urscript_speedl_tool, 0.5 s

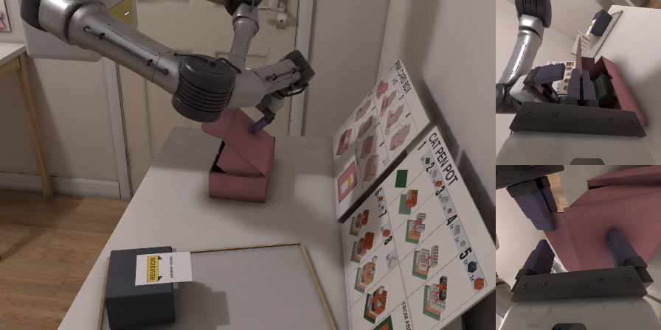R -1 512 1128, -71 70 11, 69 71 -11, 91. L -54 506 1172, -12 0 -99, -33 94 4, 2. Base. Camera 1473, 1 51 86, 100 -3 0

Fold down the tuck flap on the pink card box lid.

speedl(in_tool([0.000, 0.000, 0.000, 0.00, 0.00, 0.00]), a=5) # right
rq_move(7) # right
speedl(in_tool([-0.020, 0.055, -0.001, 0.00, -0.01, 1.40]), a=5) # left
rq_move(245) # left
set_base([0.000, 0.000, 0.000])
